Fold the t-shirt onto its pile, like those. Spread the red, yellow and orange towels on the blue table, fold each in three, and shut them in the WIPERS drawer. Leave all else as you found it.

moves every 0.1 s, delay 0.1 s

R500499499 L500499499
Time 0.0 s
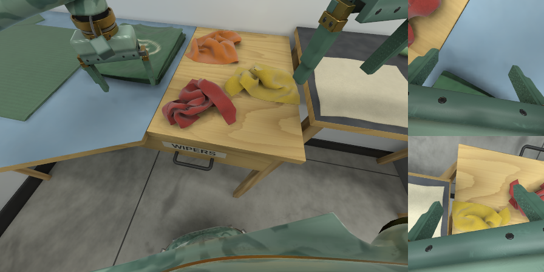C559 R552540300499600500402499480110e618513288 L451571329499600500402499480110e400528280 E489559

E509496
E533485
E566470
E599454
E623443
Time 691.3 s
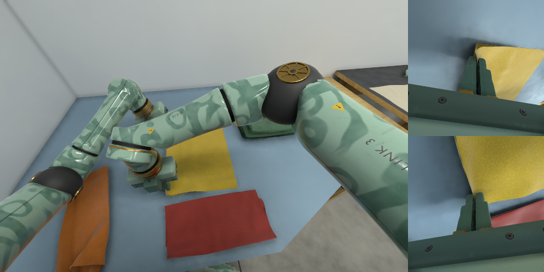C549 R471614295510599501598490515003e534535301 L465614353544589507588455514003e416587285 E500549

R499501500
hold
hold
R500499499
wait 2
R498496499500499500521 L498497499500500500521
R496493499 L496494498500500501500
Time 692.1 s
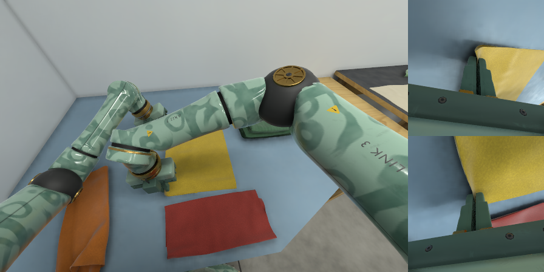C549 R470615295510599501598490515003e533536300 L465615353544589507588455514003e415587284 E500549

R494490498500500501500 L494490498499500505500
R495486498500500502500 L494487498498500510500
R500482499500500503500 L500481500498500513500
R506480500500500503500 L506479500498500514500
R510484501499500502500 L510483501498500513500
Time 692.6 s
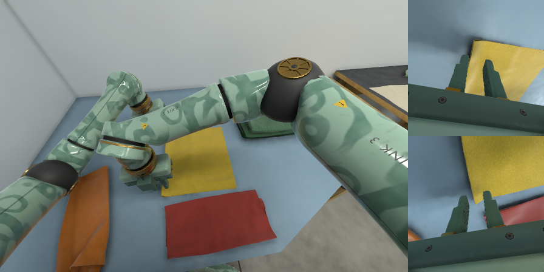C549 R469609294507600501598492516024e534533300 L463609352533594505593467515024e414581288 E500549

R512491502499500502500 L511490501498500511500
R513496502 L514495502498500508500
R515497502500500501500 L516497502499501507500
R518498502500500501500 L518497502500501506500
R520498502499500502500 L520497502500500505500
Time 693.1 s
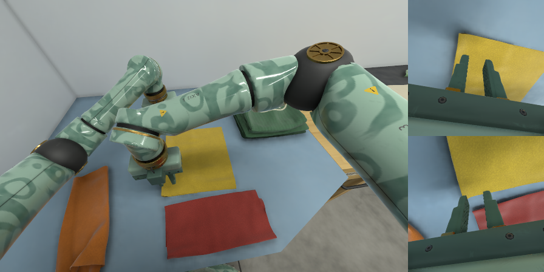C549 R475604296504600501599496516024e542529303 L469604353514599502598485516024e422573296 E500549

R522498502 L522498502499500505500
R524499503500500501500 L524498503499500506500
R524499503500500501500 L524498503499500506500
R523499503 L523499502500500504500
R518499502 L518499502500500503500
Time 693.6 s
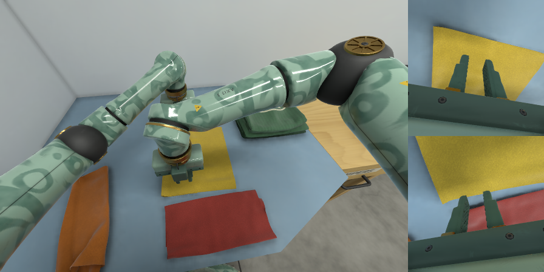C549 R487603297501600500599499516024e556529305 L481603355504600500599496516024e435567301 E500549

R513499501500500500500 L513499501500500502500
R507500500 L507499500500500501500
R502500500
hold
hold
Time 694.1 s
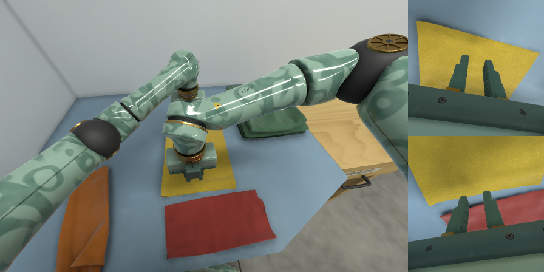C549 R493603298500600500599500516024e562528305 L487603356500600500599500516024e442565302 E500549

hold
hold
R502502500500500501511 L503502500500500501511
R504505500 L505505501e510504498
R507509499 L508509501
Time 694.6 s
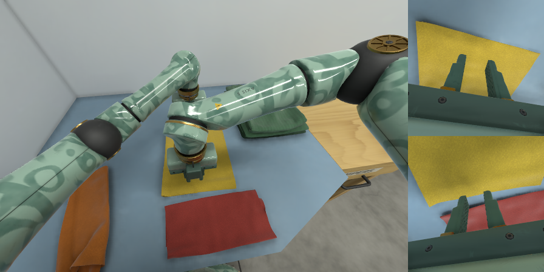C549 R494604299500600500599500516035e563528305 L488604356500600500599500516035e443565302 E500549

R508513499 L509512501
R507516499499501501500 L508515501501500501500
R506517500 L508517500
R505516500 L505517500500500501500
R503515500 L503514500
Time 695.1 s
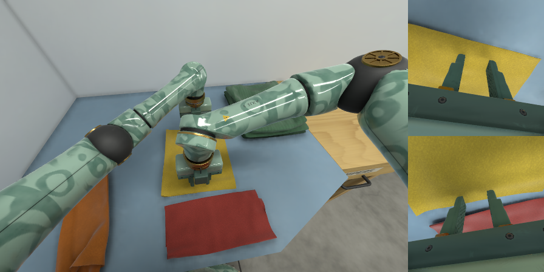C549 R497612299499600499599501515035e566533305 L492612357499600500599501516035e449567300 E500549

R501512499 L501511500
R501509499 L500508500
L500504500
L501501499
hold
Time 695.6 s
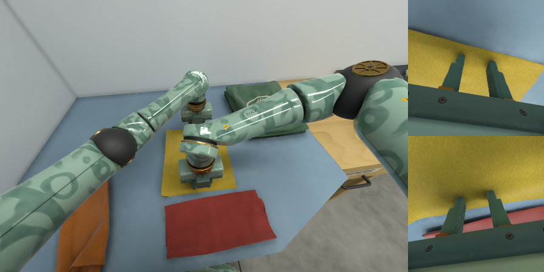C549 R498617299499600499599501515035e566537306 L493617357498600500599502516035e451569300 E500549

hold
hold
R500501500 L499501500
R500502499 L499503500
R499502499 L500503499
R499502499 L500503499
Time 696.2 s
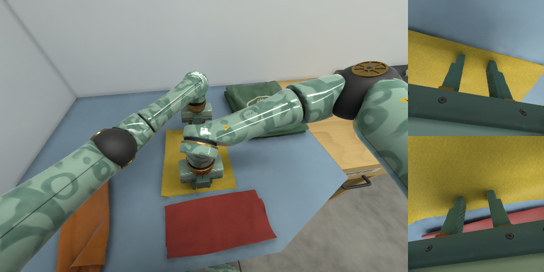C549 R498617299499600499599501515035e566537306 L493617357498600500599502516035e451569300 E500549

R500503500
hold
hold
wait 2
R500502500500500500490 L500503499500500500490
R500502500500500500490 L500503499500500500490
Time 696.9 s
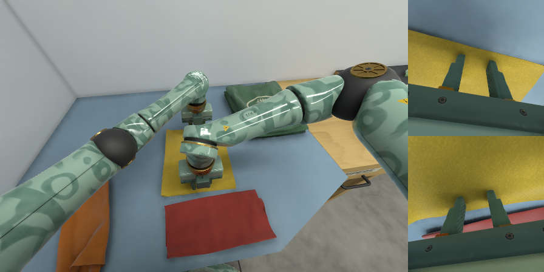C549 R497617299498600499599502515035e566538306 L493617357498600500599502516035e451569300 E500549

R501503500500500499490 L500503499499500500490
R501502500500500499490 L500503500499500499490
R501502500500500499493 L500503500500500499492
R501502500500500500493 L500503499500500500492
R501503500500500500495 L500503499500500500495
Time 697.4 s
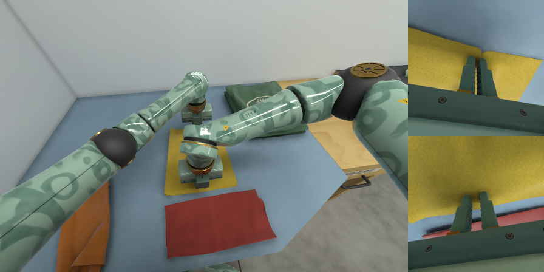C549 R497617299498600499599502515006e566538306 L493617358499600500599501516005e451569300 E500549

hold
R501502500
hold
hold
hold
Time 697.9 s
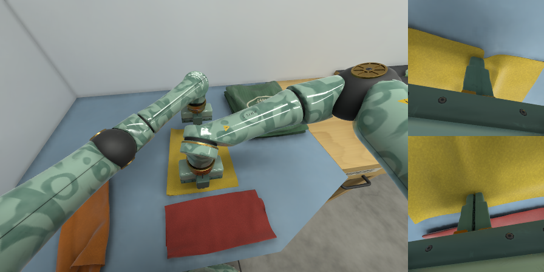C549 R497617299498600499599502515000e567538306 L493617357498600501599502516000e450569300 E500549

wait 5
R500503500
hold
hold
R501502500
hold
hold
hold
R500502500500500500536 L500502499499500500536
hold
hold
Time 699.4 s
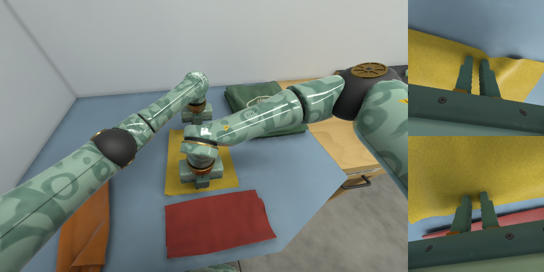C549 R497617299498600499599502515030e566538306 L493617357498600500599502516027e450569300 E500549

R500502499
hold
L500503500
hold
hold
R500503500
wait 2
R500502499
hold
R500502500
hold
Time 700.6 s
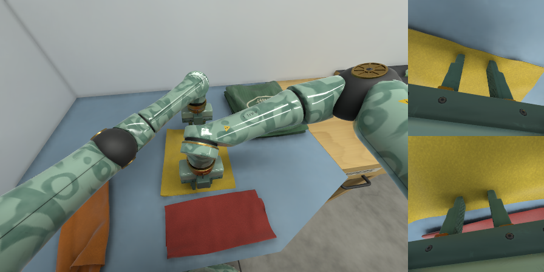C549 R498617299498600499599502515036e567538306 L493617357498600500599502516036e451569300 E500549

hold
R499498500 L498499499
R497494500500499500500 L497496499
R493494499 L495495498500500501500
R490497497 L492496497
R493499498
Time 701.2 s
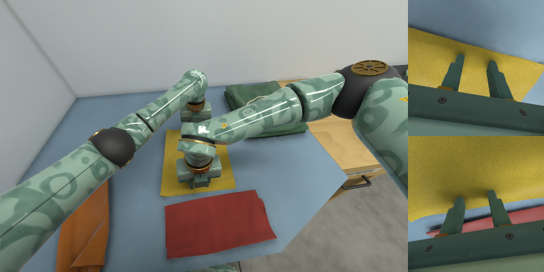C549 R495616298498600499599503516036e566537306 L491616357497600500599503516036e449569300 E500549

hold
hold
L500499499
hold
hold
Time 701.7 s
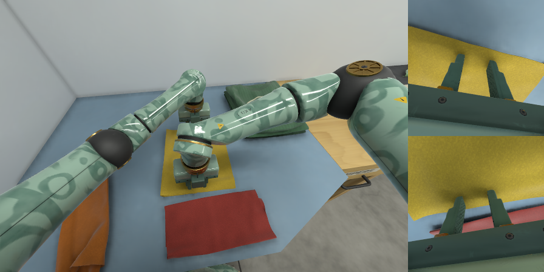C549 R494616298498600499599502516036e564537306 L490616356497600500599503516036e448570299 E500549

hold
R500500499500500500504 L500500500500500500504
R500503499500500501500 L500503500499500501500
R500506499500500502500 L500505499
R500506499 L500505499
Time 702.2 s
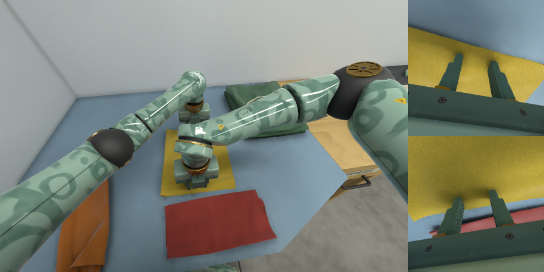C549 R494617298497600499599503516040e564537306 L490617356497600499599504516040e449570299 E500549

R500504499 L500504499
R500503500 L500505499
L500504499
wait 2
R500502500
hold
L500503499
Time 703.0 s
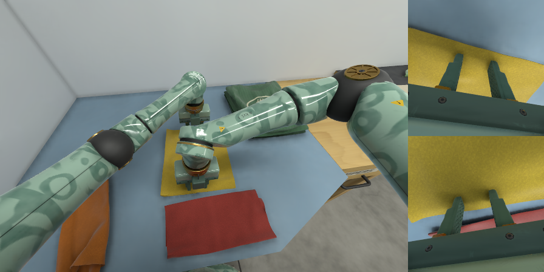C549 R494617298496600499599504516040e564539306 L490617357497600500599503516040e449570300 E500549

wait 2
R500502500500500501490 L500503499500500501490
hold
R500502500500500500497 L500503499499500501497
hold
R500503500 L499504499
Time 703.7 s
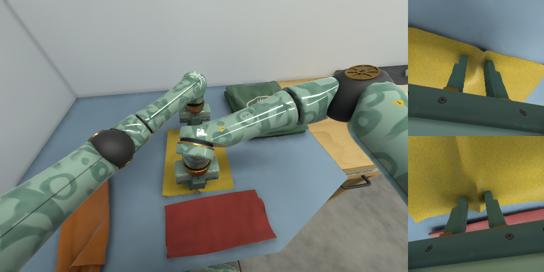C549 R494617298496600499599504516027e565539306 L490617357496600500599504516027e449570300 E500549

L499504499500500500500
R500502500
hold
R500502500500500500505 L499503499499500501505
hold
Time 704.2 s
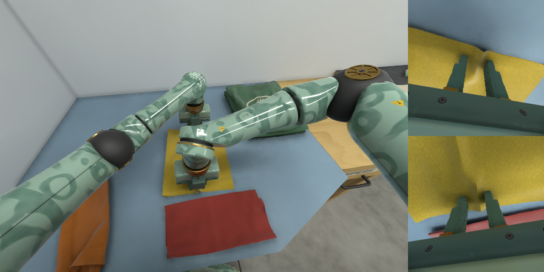C549 R494617298496600499599504516028e565539306 L490617357496600500599503516027e449570300 E500549

R500502500500500500497
L500503499499500500497
hold
hold
hold
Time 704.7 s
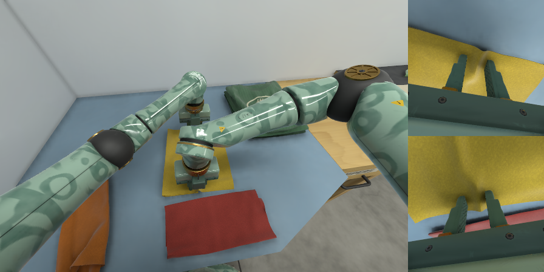C549 R494617298496600499599504516029e565539306 L490617357497600499599504516029e449570300 E500549

hold
R500503500500500501490 L500503499500500501490
R500503500500500501490 L500504499500500501490
R500502500500500501497 L500504500499500501497
hold
L499503499
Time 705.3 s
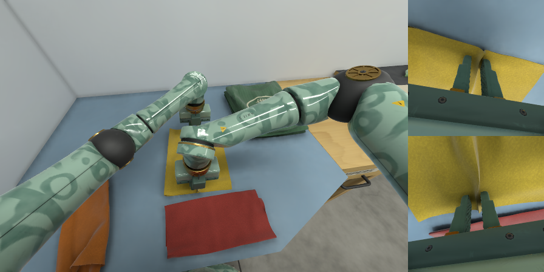C549 R494617298495600499599505516016e565539306 L490617357496600499599504515016e450570300 E500549

R501503500 L499504499500500500500
hold
hold
R500503500500500500492 L499503499499500501492
R500502500499500501492 L499504499499500501492
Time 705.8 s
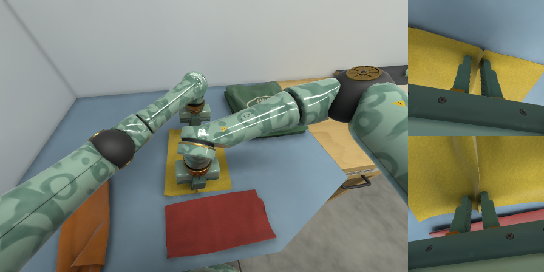C549 R494617298494600499599506516016e565539306 L490617357496600500599504515014e449570300 E500549

R501502500499499501494
L499503499500500501495
R500503500
hold
R500502500 L499504499499499500500
hold
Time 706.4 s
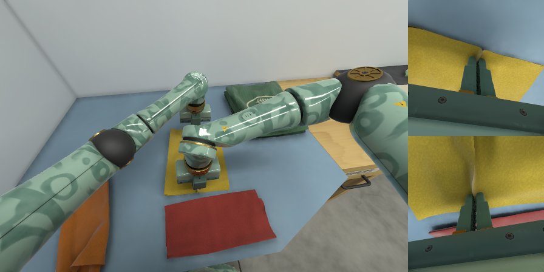C549 R494617298493600498598507516004e566539306 L490617357495600500599505515003e450570300 E500549

hold
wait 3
R500499500501501499500 L499500500
R499495500501501498500 L498496500499500499500
R498489500501500497495 L497490499500500497500
R497484500501500496500 L496484499501500497500
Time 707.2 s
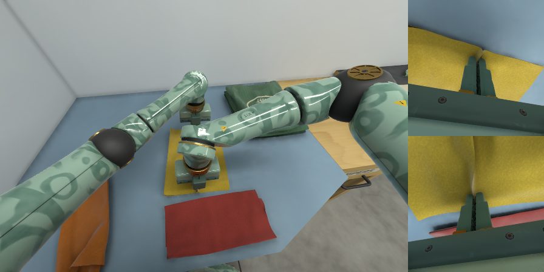C549 R494617298495600499599505515003e565538306 L490617356495600499599505516003e449569299 E500549

R495482499501500496500 L496482498500500497500
R494481499501500496500 L495481499500500497500
R493483499 L493483499500500497500
R492485498500500498500 L491485499500500497500
R492488498500500498500 L493488499
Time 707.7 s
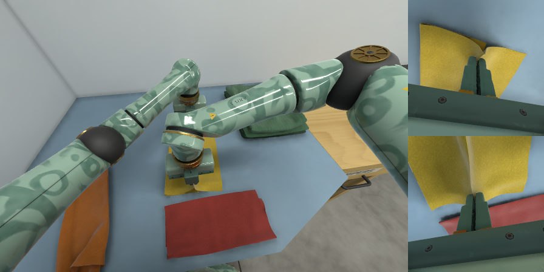C549 R492608298501600501599499516002e560531305 L487608356501600500599499516003e443568300 E500549

R494492499 L495492499500500499500
R497496499500500499500 L498496499
hold
hold
hold
